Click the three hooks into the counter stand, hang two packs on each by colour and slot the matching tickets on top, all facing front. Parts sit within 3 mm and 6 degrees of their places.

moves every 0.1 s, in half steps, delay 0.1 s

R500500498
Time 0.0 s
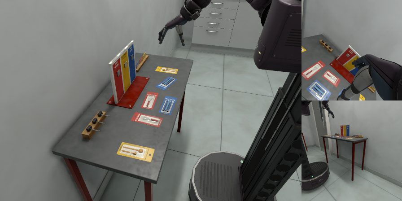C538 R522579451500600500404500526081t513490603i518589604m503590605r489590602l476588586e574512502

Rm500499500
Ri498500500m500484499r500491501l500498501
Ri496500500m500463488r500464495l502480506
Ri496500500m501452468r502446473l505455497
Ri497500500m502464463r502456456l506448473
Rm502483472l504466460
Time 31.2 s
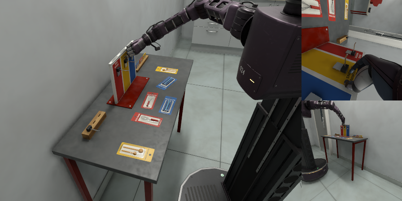C538 R468614494419554525470500405016t513519604i513560605m505536561r492533554l482533548e563553492

R498524500t499495500i500501500l500500501
R498528500502500498500
R498534500t500501500l500500501
R498540502t500503500
R498540500i502500500
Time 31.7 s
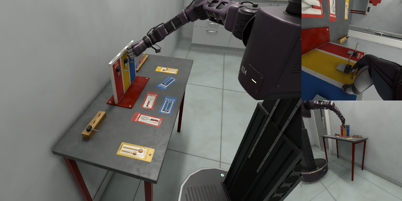C538 R468616494418552525470498405026t512512605i511564605m505536563r492533555l482533549e560554491

hold
Ri503500501
R498538500
R498536500
R496520499i504499501
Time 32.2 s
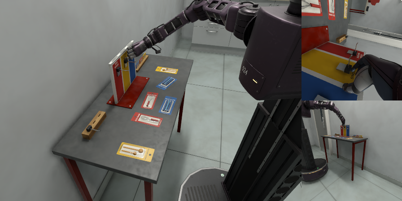C538 R468616495417551524469495405023t512514605i511565605m505536563r492533555l482533550e560555491

R500502498
R514488492
R531472485i504499501
R559450478
R576436473i499500500e604494510
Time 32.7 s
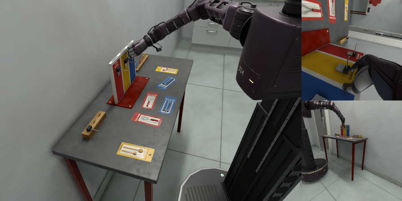C538 R471614494420554525470499405023t512514605i515564606m505536563r492533555l482533550e567554492

R593444470i498500499e609486503
R600464465
R598502465
R587536469i499501500
R563546477
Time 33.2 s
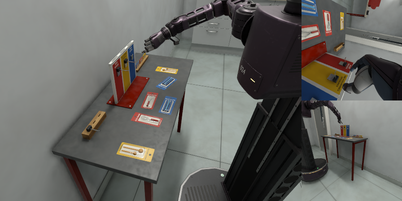C538 R495604486420554526470500405023t512514605i513564605m505536563r492533555l482533550e595551492

R539540485
R518524491
hold
hold
hold
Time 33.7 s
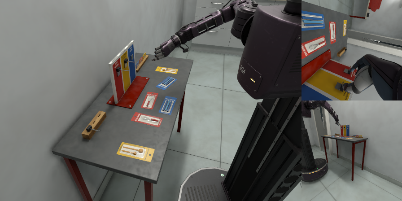C538 R505612483420554525470500405023t512514605i513564605m505536563r492533555l482533550e604555490

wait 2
R495498495
R483492493506498501500
R468486488511494504500
R451480481517490505500
R435476468523488508500e438480515
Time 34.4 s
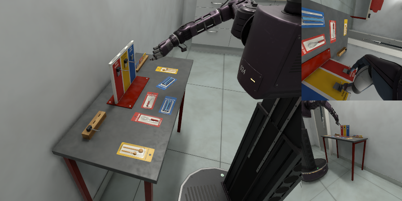C538 R501610482418552526472503404023t512514605i513564605m505536563r492533555l482533550e601554491

R419476451525484510500e422480515
R411480429524480512500
R403482404523478516500
R406490378521478518500
R412498354515478519500e381526483
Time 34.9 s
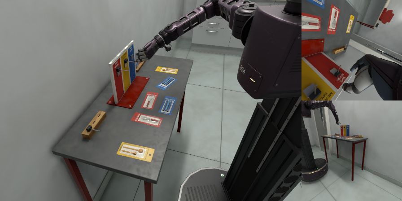C538 R480605467410538522486522403023t512514605i513564605m505536563r492533555l482533550e579551494

R426504336507480518500
R442512323499484516500e395578461
R463514323494490513500e415604450
R481524322486496510500e430630437
R498526339481502503500e450632426
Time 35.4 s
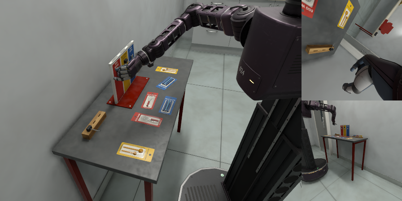C538 R462606425403523509497525403023t512514605i513564605m505536563r492533555l482533550e550565485

R509522368480508498500e475624422
R519526392479514492500e496624418
R524526421480518486500e516614420
R529530442481520480500e532602420
R529534461483520479500e542588424
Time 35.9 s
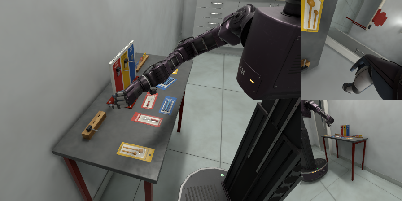C538 R464613392405529513489508401023t512514605i513564605m505536563r492533555l482533550e544598464

R529536477488518478500e547574431
R529536487490518478500e545560439
R526532492491516480500e542544449
R521526496493512484500e533530461
R514518499496508489500e525520474
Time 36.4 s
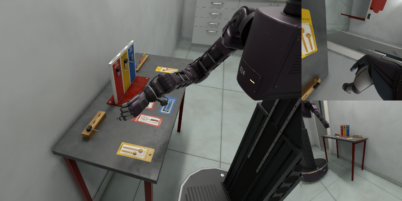C538 R472623387416549523473500404023t512514605i513564605m505536563r492533555l482533550e555616447

R509510497499504494500e513510486
Re505504495
R500500498
hold
hold
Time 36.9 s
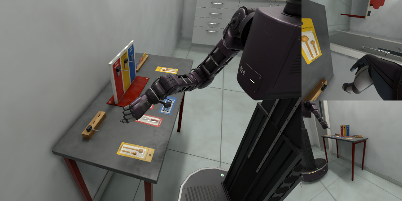C538 R474626387420555526470500405023t512514605i513564605m505536563r492533555l482533550e559619443

R475508506
R447518515
R416530526
R395538532
R390544535
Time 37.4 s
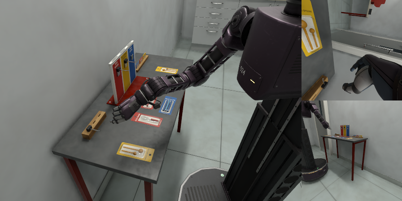C538 R461631391420554526470500405023t512514605i513564605m505536563r492533555l482533550e553617444

R394550534
R403558529500498500500
R419562524
R449558515
R477548506
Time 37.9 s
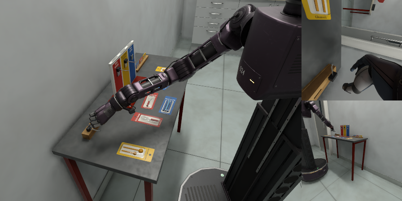C538 R435646398420555525470500405023t512514605i513564605m505536563r492533555l482533550e535608440

R496528501
hold
hold
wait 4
R504500499
hold
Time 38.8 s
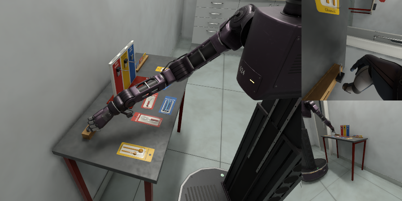C538 R434651399420555525470500404023t512514605i513564605m505536563r492533555l482533550e532606438

R502498498
hold
R500500498
R492516501
R481530503t500505500i500495500
R479532502
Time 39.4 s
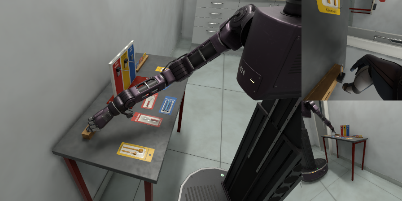C538 R433652399420555525470500404023t512514605i513564605m505536563r492533555l482533550e531605437

R485524503500502502500t500505500i500495500
R493510503t500505500i500495500
R500502502t501500500i500495500
Rt500499500i500495500
Ri500494500
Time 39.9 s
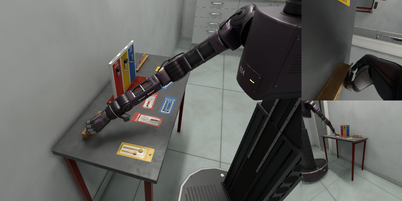C538 R429658400420554525470500405015t512520605i513558605m505536563r492533555l482533550e526602432

Rt500508498i501494498m500500499
Rt501515496i502489496m500500497r500501498l501500498
Rt502521494i503484494r500500497
Rm500500497
Rt501518495m500500497r500500498l500500498
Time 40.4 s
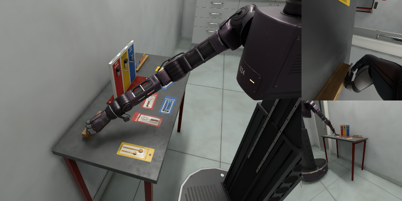C538 R429658400420554525470500405012t513521604i513555605m505536560r492534553l482533549e526602432

Rr500500498l500500498e505508495
Rt502517495i502483494m500500497r500500498
Rr500500498l500500498e508510491
Re510512490
Rm500500498r500500498l500501498e510514488
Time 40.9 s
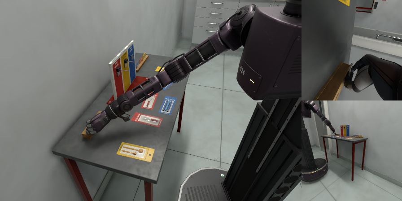C538 R429657400420554525470499405011t512522604i514555605m505536556r492533550l482533546e527603431

Re511516484
Re512518480
R500496498m500501498r499501499l500501499e512516478
R501480496e515516486
R505460497e521518498
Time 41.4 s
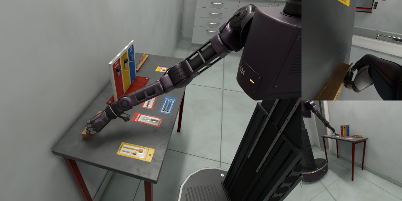C538 R429658400420554525470499405011t513522604i513555605m505536555r492533549l482534544e530608427

R523448506500500500500e540528513
R548448517r500501499l500500499e560538527
R576450530e584546539
R597452538e597542548
R608456542502500502500e603532551
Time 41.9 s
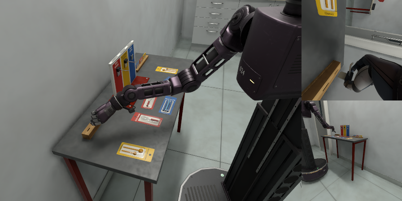C538 R439646404420555525470500405012t513521604i513555605m505537553r491535547l482535543e543616431

R611456540e602522553
R606456543500500502500e598510556
R603458549e595498560
R598458556
R594458564
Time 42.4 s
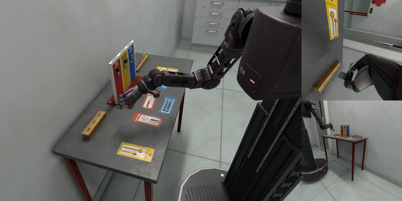C538 R467634417419553526469500405012t513521604i513555605m505537553r492535547l482535543e570621446

R586458574500500502500
R577460583e585440582
R563464589e575428580
R553466593t503517495i502484494r500501500e565414579
R541466601e555398579
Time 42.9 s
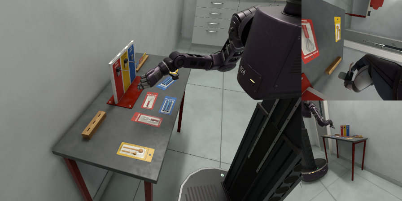C538 R488623438419552526469499405012t513521604i513555605m505537553r492535547l482535543e592608467

R530470607500500502500e542390572
R514474614502500502500e527404556
R499476620e509448528
R481480618
R467486616500502502500
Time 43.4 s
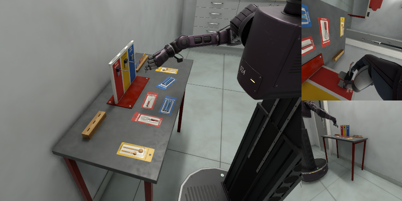C538 R495616464418552525470500405012t514521604i513554605m505537553r492536547l482535543e602585483

R454492612
R446494610e425502513
R443496604502500500500e416492515
R447498594e412486513
R458498574e426486507
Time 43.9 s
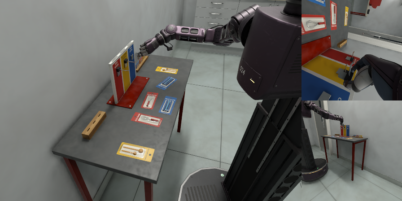C538 R483613497418551525470499405012t514521604i513554605m505537553r492536547l482535543e586586485

R472498552502502500500e445488502
R487498526
R497498508
Rt500518495
hold
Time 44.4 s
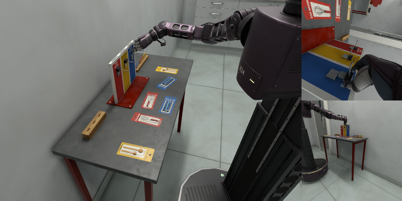C538 R476612510417550526470499405012t514521604i513554605m505537553r492536547l482535543e573584486

hold
hold
hold
R499500496
hold
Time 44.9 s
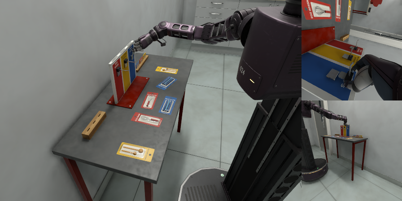C538 R476612510417550526470499405012t513521604i513554605m505537553r492536547l482535543e573584486

hold
R500498498
hold
R498498500500500502500
R487496506503498505500
R482498509505496505500
R487500506
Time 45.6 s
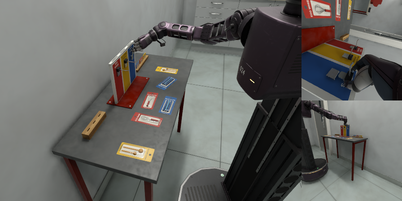C538 R475612510417549526470499405012t513521604i513554605m505537553r492536547l482535543e571584485

R494504501
R496508499
R496512499500500498500
R496516499499500496500
R496518499499500496500
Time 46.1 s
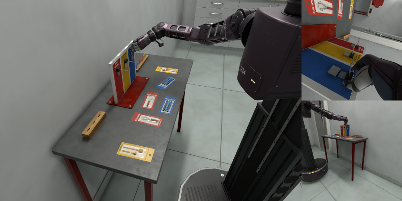C538 R473613511416547526471501404012t514522604i513555605m505537553r492536547l482535543e568585484

R496516497499500496500
R496514497
hold
R496504497500500498500
hold
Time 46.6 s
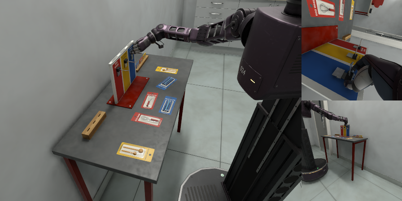C538 R473617511417550525471501404012t514522604i513555605m505537553r492536547l482535543e567585484

hold
R496510497t500510497i501490497
R496516497t500502500i500498500
R496512497t500498500i500502500
Rt500496500i500503500
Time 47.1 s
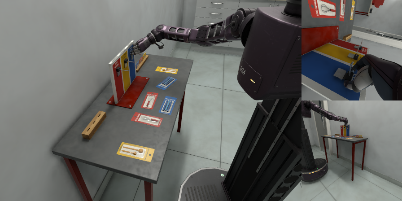C538 R473618511417550526471501404012t514522604i513556605m505537553r492536547l482535543e567586483

Rt500493500i501506500m500500501r500499501l500500501
Rt499492500i500508500m500499505r500498503
Rt498493500i500508500m500499506r500498505l501498504
Rt497494500i499507500m500499506l500499503
Rt497495500m500500505l501499505
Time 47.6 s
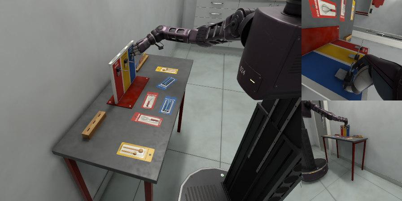C538 R473619511418551525471501404021t514516604i513563605m505536557r492534550l482534544e566586483

Rt497495501r500500502
Rt497496501l501499503
R498496500t498505500i500495500r500500503
R498486500t500516498i502484498m500500498r500501500l500500499
R498474500t500525493i503475494m500500497r500500498l500500498
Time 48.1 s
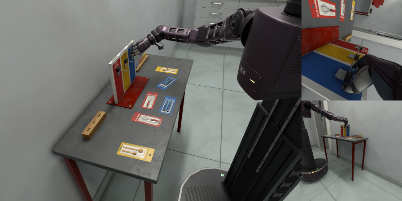C538 R473619511418551525471501404022t515515604i512565605m505536562r492534554l482533549e566586483

R498466498t500520494
R500468500498500498500t499512497i501489497m500500497r500500498l501500498
R506478513t499502500i500498500r500500498l501501498
R510490524497502495500t498496501i499504501m500500497r500500498
R510502526497502495500m500500499r500501499l500501499
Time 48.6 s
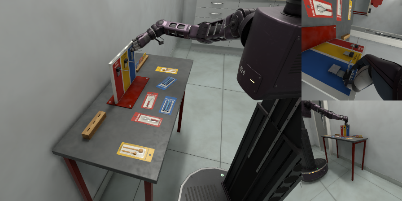C538 R474612513418552525471500404012t514523604i513558605m505536557r492534551l483533546e567583485

R509510520499502496500m500500501r500500501l500500501
R505520509t499494500i500502500m500500503r500500503l500499502
R500524500i500502500m500500504l500499503
R499524496t500494500i500503500m500500505r500500504l500499503
R501524496i500503500r500500502
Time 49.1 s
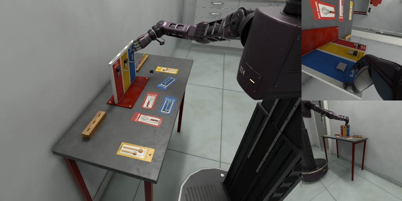C538 R475616517420554525470500405020t513517604i513562605m505536560r492534553l482533548e564582485

R500524498r500500502
R500520498
hold
R499506496t499500501
Ri501500501
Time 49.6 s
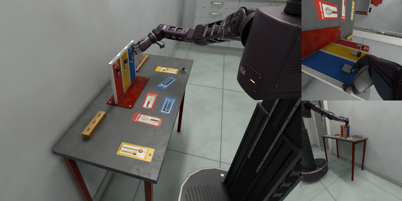C538 R475620517420554525470500405024t513514604i512564605m505536563r492534555l482533550e562584483

Rt500501500
hold
R495506491
R490504476502498502500e512504500
R488500467503498505500i502502500
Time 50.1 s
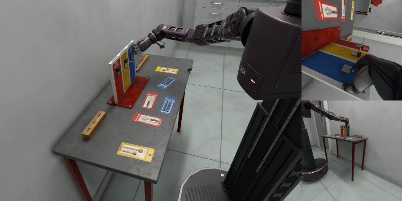C538 R475620516419553525470499405022t513515604i512561605m505536563r492534555l482533550e562584483

R489496470504498503500
R490492474i501506501
R493492482502498500500t498501500i500510501
R497486493i499503500
R498470498i499500500
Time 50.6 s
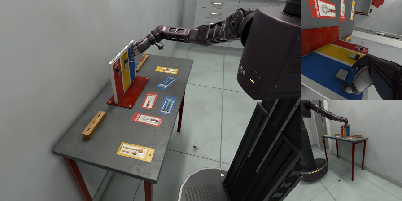C538 R473619511418551525471501404025t515514604i514566606m505536563r492534555l482533550e566585484

R498456498t496501500
R498448498
R496456497i499499500
R496474497t495500500
Ri499499500
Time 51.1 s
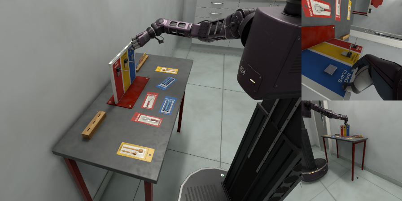C538 R473609511418551525471501404023t514515604i513564606m505536563r492534555l482533550e569581486

hold
Rt495499500
Ri500499499
hold
Rt494499500
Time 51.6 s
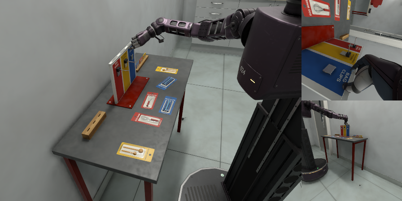C538 R473609511418551525471501404022t514515605i512563605m505536563r492534555l482533550e569581486

Ri500501500
Rt494498500
Rt494498499
R505498497
R526498488
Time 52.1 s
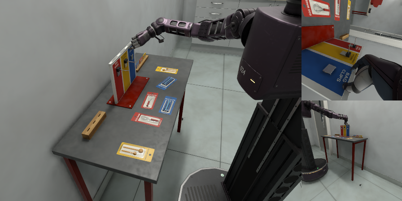C538 R473609511418551526471501404022t513515604i512564605m505536563r492534555l482533550e569581486

R553498477498500500500t499501500i500499500
R578500461495506495500t504515498i501487498m500500498r500500499l500500499
R584504448492514486500t504502500i500498500m500500499r499500500l500500501e604498498
R563516434485528473500t504518496i502483496m500500498r500500499l500501499e584472505
R534528425478538464500t501495501i500504501m500500501r500500501l500500501e551454511
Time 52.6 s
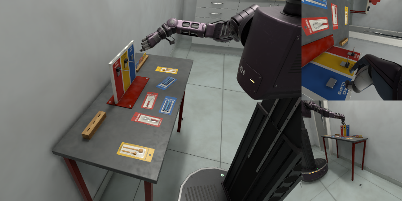C538 R490610503424558529463499407013t512521603i513558604m505536561r492534555l482532550e588582487

R516536420472540461500e518462511
R512538423470542462500t500491502e499484506
R513536429468542464500e489492504
R517534430463544467500
R521536431461544469500
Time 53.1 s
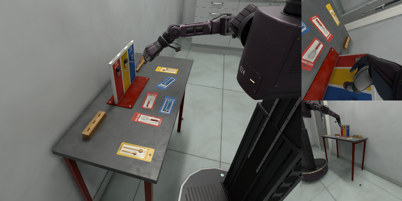C538 R496620484461586532431496428018t513518604i513561605m506536562r492534556l482532550e593574489

R522536431458544472500
R524534433456544476500
R523534437455542478500
R520532443455542480500
R513530450453544481500
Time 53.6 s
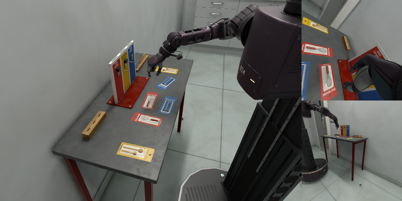C538 R503630466492600505407494463018t513518604i513561605m506536562r492534556l482532550e592579487

R501528460454542486500
R490526468453542490500
R475520481452542496500
R465516492453542500500
R457514501455542504500
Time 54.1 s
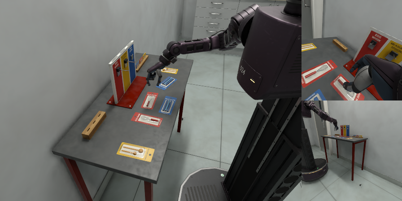C538 R501636456495593464400496503018t513518604i513561605m506536562r492534556l482532550e593591481

R455510504457540504500
R463508502467530504500
R476506500477520502500
R488504500490512500500
R496500499
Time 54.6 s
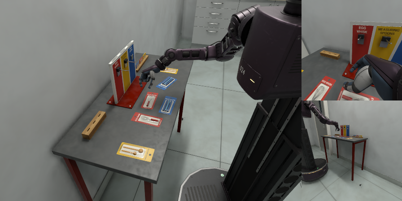C538 R491639456480577440405500531018t513518604i513561605m506536562r492534556l482532550e590601474

hold
hold
B500499500
B500496498
B499490494
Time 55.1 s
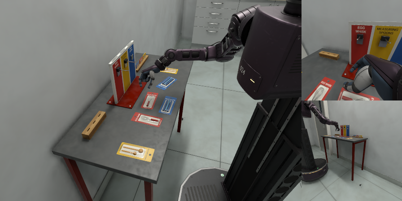C538 R491639456479578440405500533018t513518604i513561605m506536562r492534556l482532550e589602473

B498484489
B498478486
B498472482
B497467479
B497462476
